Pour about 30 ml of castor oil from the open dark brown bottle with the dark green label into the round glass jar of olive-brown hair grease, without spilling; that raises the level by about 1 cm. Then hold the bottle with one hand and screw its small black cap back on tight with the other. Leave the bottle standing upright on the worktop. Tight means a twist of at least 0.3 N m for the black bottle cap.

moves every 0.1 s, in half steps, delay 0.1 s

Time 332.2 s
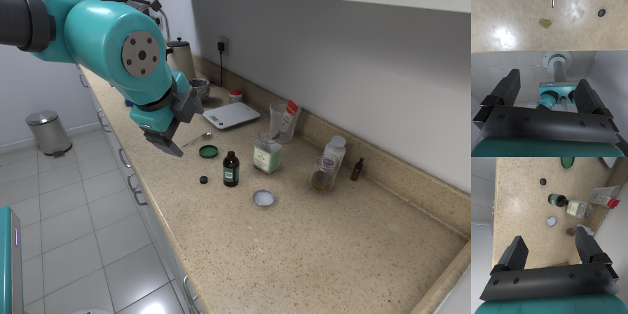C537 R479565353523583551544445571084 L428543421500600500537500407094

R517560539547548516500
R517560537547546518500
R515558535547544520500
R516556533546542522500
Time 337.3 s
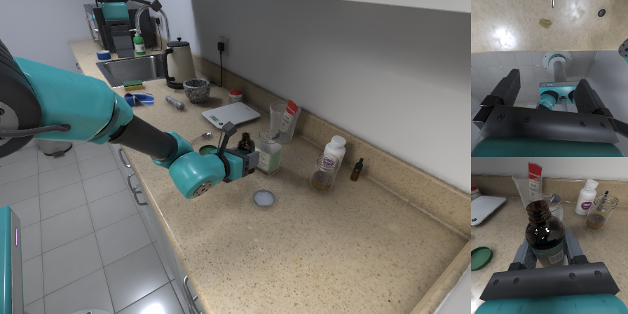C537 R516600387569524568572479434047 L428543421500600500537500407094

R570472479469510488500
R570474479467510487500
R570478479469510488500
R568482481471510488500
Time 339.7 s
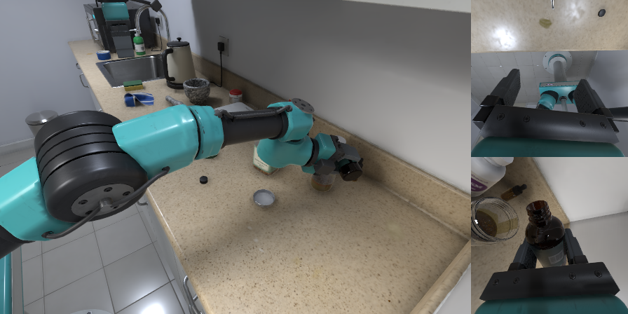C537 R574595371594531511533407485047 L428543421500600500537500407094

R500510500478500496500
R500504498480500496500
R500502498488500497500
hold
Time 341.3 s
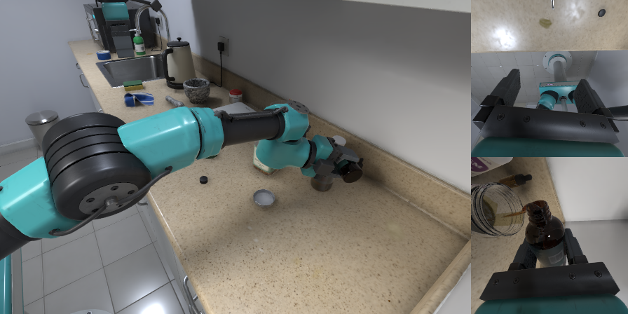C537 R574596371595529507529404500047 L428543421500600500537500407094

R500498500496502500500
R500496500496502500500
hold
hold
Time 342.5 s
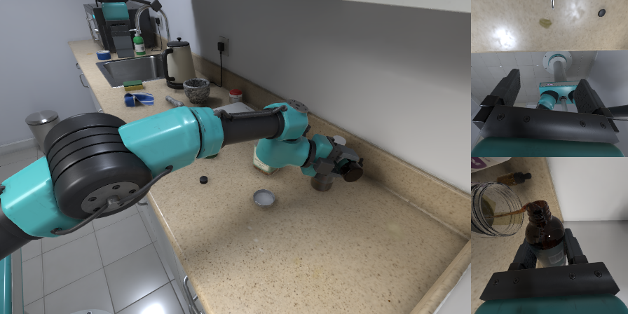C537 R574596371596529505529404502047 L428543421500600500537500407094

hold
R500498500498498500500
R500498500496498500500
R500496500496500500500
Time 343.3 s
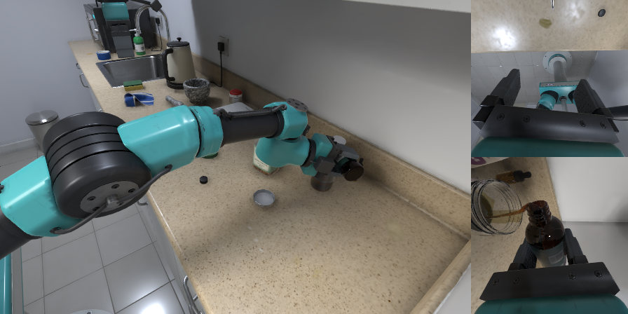C537 R574595371596528505528404506047 L428543421500600500537500407094

hold
hold
hold
hold
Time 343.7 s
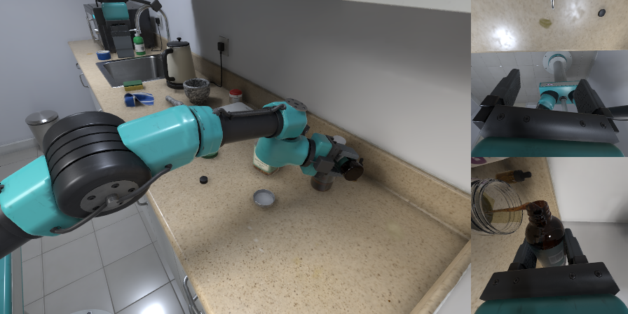C537 R574595371596528505528404507047 L428543421500600500537500407094

hold
hold
hold
hold
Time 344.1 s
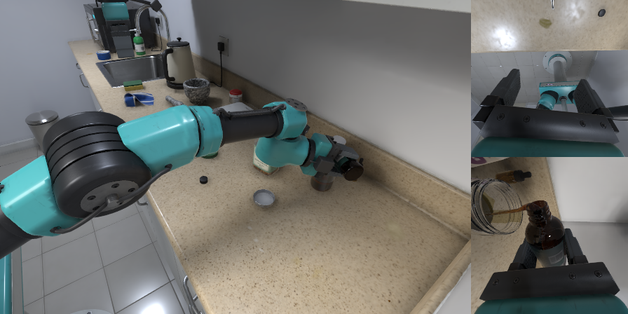C537 R574595371596528505528404507047 L428543421500600500537500407094

hold
hold
hold
hold
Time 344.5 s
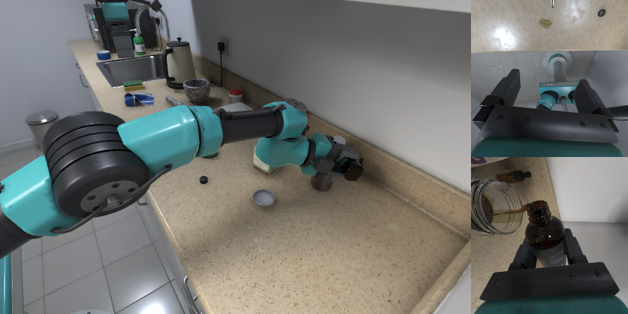C537 R574595371596528505528404507047 L428543421500600500537500407094

hold
hold
hold
R500500500502500500500
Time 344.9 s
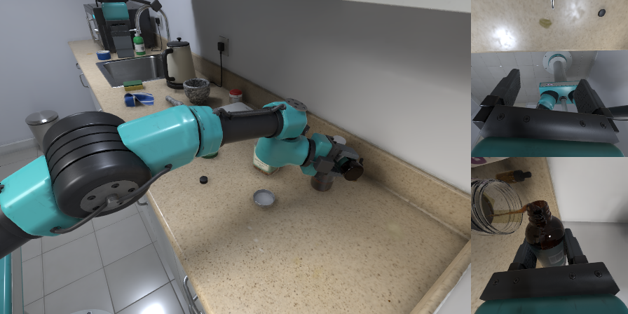C537 R574595371596528505528404507047 L428543421500600500537500407094

R502502500516500503500
R502504500530500506500
R500498500536498507500
R498492502538498507500
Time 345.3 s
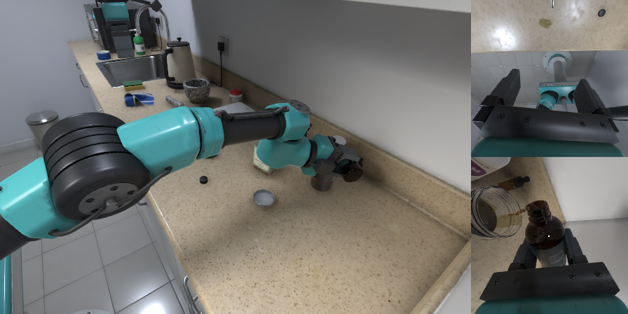C537 R574595371595530510531406489047 L428543421500600500537500407094

R500486504537500509500
R500486506535500509500
R500490504522500504500
hold
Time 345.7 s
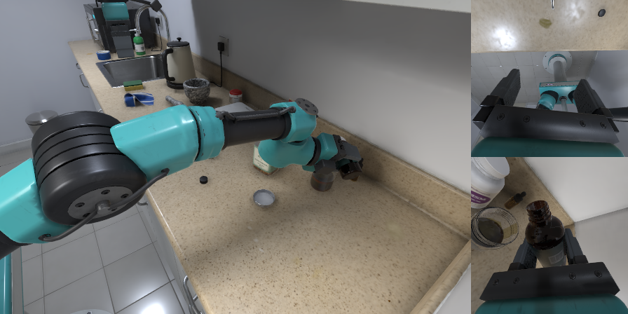C537 R574593372593532518536413468047 L428543421500600500537500407094

hold
hold
hold
hold
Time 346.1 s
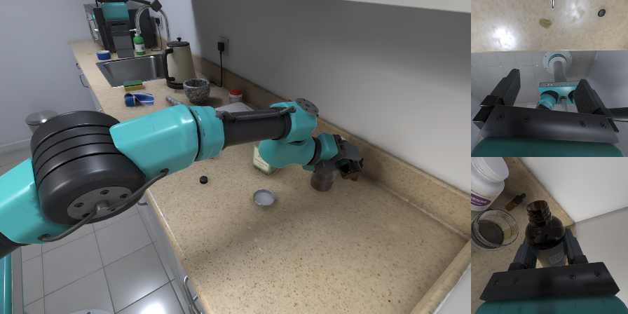C537 R574593372593532518536413468047 L428543421500600500537500407094

hold
hold
hold
hold
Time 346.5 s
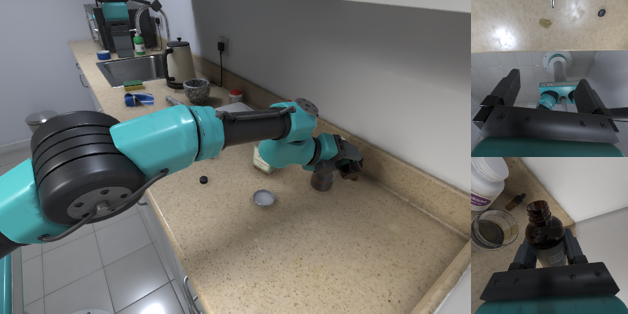C537 R574593372593532518536413468047 L428543421500600500537500407094

hold
hold
hold
hold
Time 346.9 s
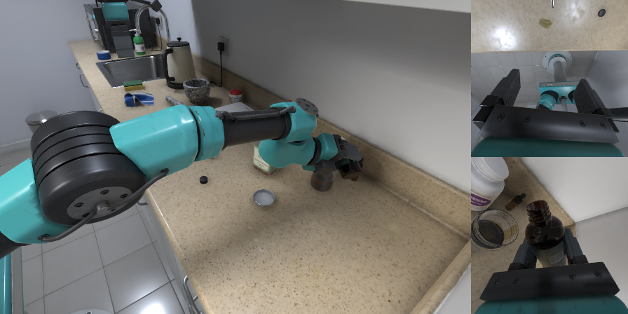C537 R574593372593532518536413468047 L428543421500600500537500407094

hold
hold
hold
hold
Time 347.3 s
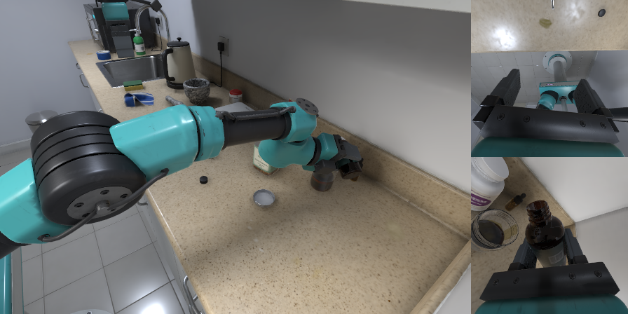C537 R574593372593532518536413468047 L428543421500600500537500407094

hold
hold
hold
hold
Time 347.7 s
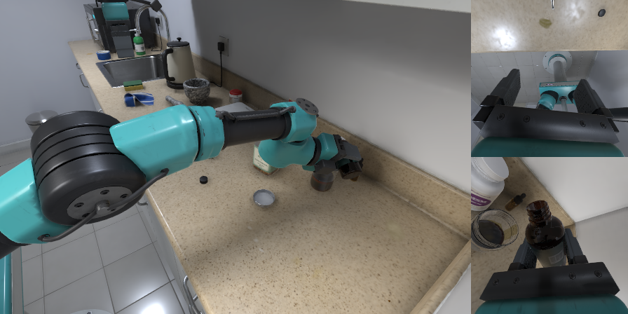C537 R574593372593532518536413468047 L428543421500600500537500407094

hold
hold
hold
hold
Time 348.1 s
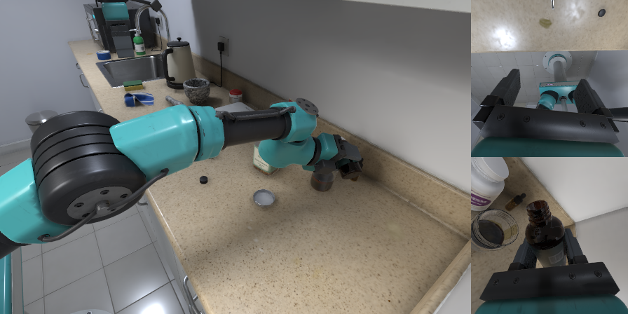C537 R574593372593532518536413468047 L428543421500600500537500407094

hold
hold
hold
hold
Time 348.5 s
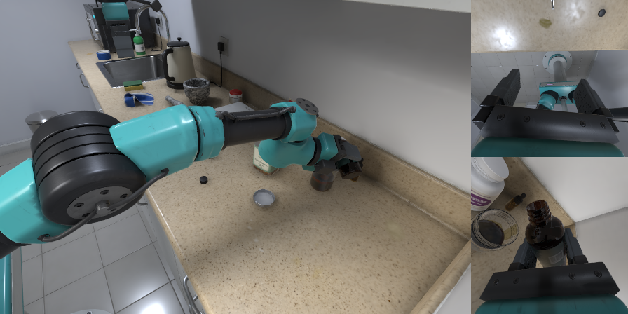C537 R574593372593532518536413468047 L428543421500600500537500407094

hold
hold
hold
hold
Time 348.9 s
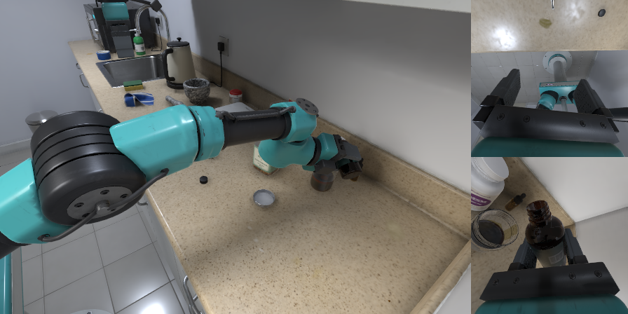C537 R574593372593532518536413468047 L428543421500600500537500407094

hold
hold
hold
hold
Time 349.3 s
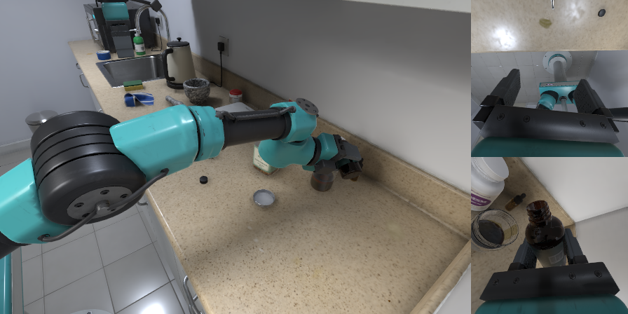C537 R574593372593532518536413468047 L428543421500600500537500407094

hold
hold
hold
hold
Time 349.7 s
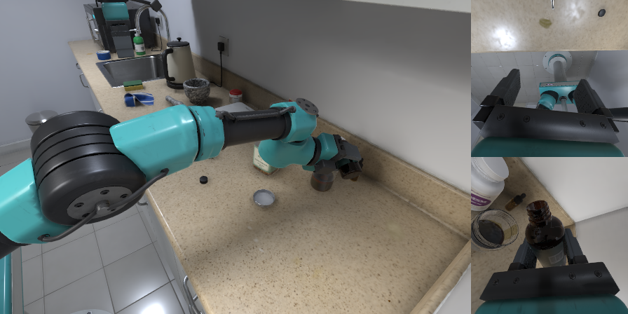C537 R574593372593532518536413468047 L428543421500600500537500407094

hold
hold
hold
hold
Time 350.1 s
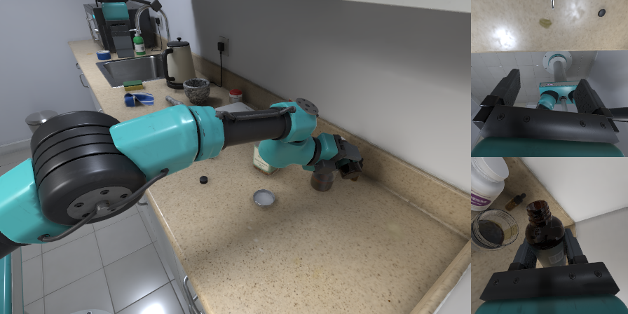C537 R574593372593532518536413468047 L428543421500600500537500407094

hold
hold
hold
hold
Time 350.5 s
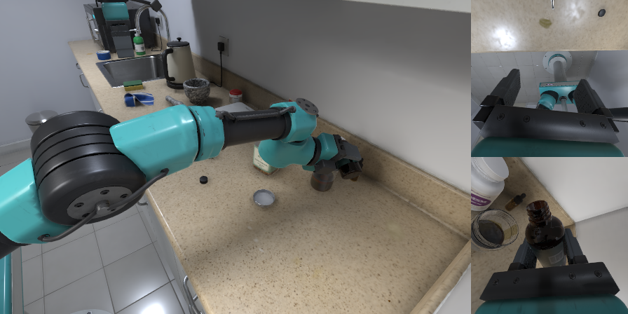C537 R574593372593532518536413468047 L428543421500600500537500407094

hold
hold
hold
hold
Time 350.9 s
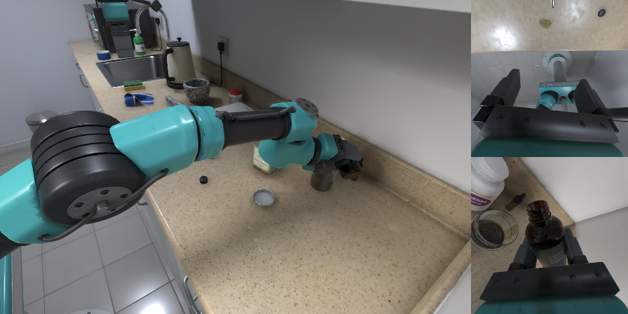C537 R574593372593532518536413468047 L428543421500600500537500407094

hold
hold
hold
hold
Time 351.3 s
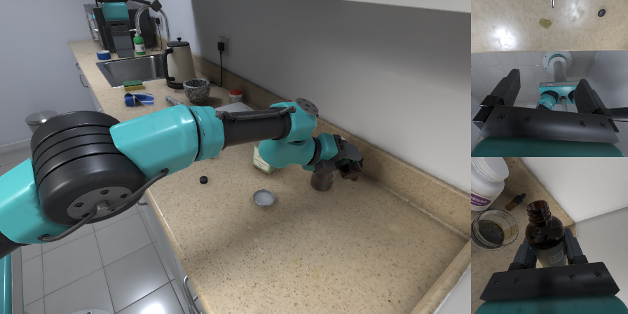C537 R574593372593532518536413468047 L428543421500600500537500407094

hold
hold
hold
R478494496510498503500 L515514491500490500460
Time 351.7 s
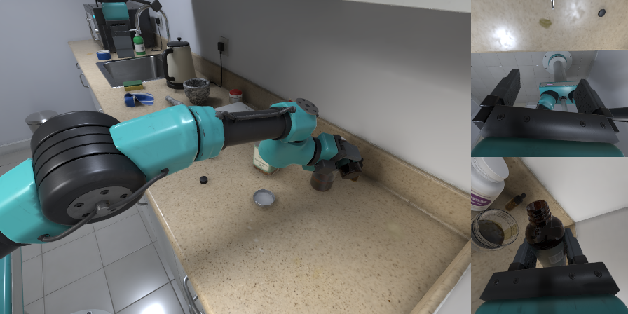C537 R574593372593532518536413468047 L428543421500600500537500407094

R454488493521496508500 L530528480500478500460
R438486491529494510500 L540538471500470500460
R429492491533492513500 L547542467500466500467
R427498490533492513500 L549546468500466500500
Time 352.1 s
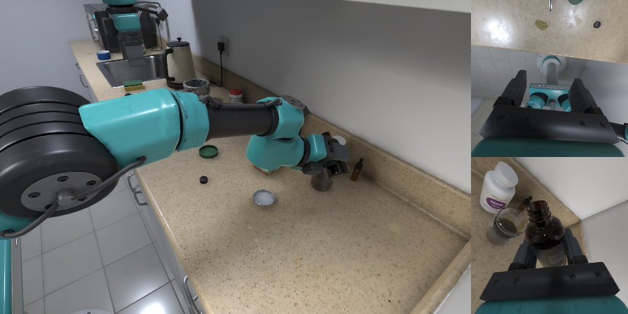C537 R561591370590534529544424453047 L436551415499600500556500417065

R427500490533492511500 L546544469500464500500
R431504491531492510500 L542542471500466500500
R434504491531494510500 L538540473500468498500
R435508489531494510500 L538540475500468498500
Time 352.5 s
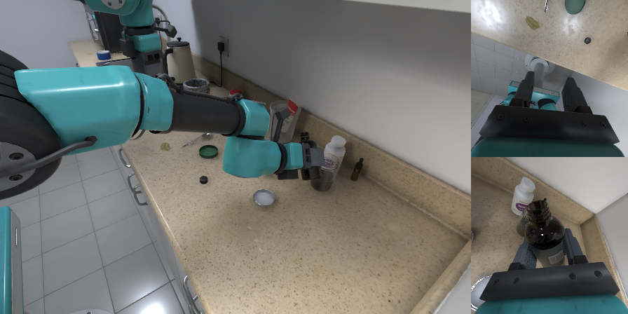C537 R546591368585533542553441439047 L446561409500600500575500434050

R432508491531494510500 L536540475500468500500
R431510491533494511500 L536542475500466500500
R429512491535492513500 L538542475500464500500
R429516491535492513500 L538542475500462500500
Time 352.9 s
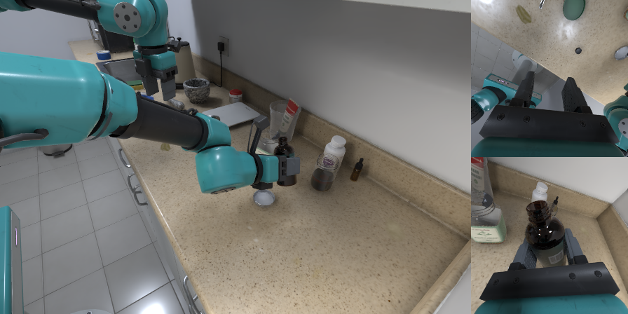C537 R531593365580528554561462430047 L454569403499600500590500456050

R427516490535492511500 L536544475500462500500
R427520490537492511500 L534544478500464498500
R429524491537492513500 L532542478500464498500
R429530489531492510500 L530542478500464500500
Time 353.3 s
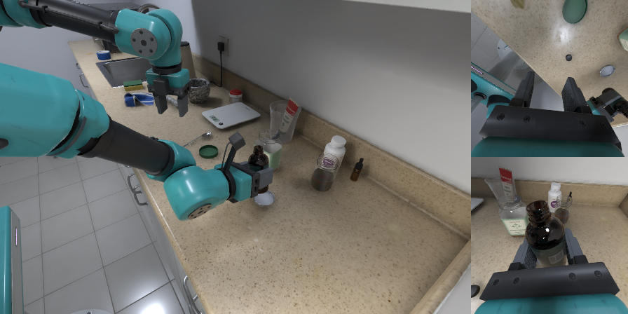C537 R515598363574519565567488427047 L462579398500600500599500483050

R429538487523494508500 L528540480500464500500
R431548487516496505500 L528542480500462500500
R441554489508498503500 L527542482500462498500
R456554493 L525542484500464500500
